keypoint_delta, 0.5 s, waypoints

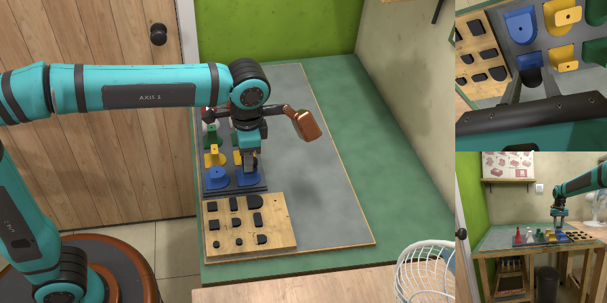R 18 735 698, 0 100 0, -11 0 99, 37. Base. Camera 823, -3 71 70, 100 4 0

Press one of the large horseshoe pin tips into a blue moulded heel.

R500508499496500539504500465 B500500500
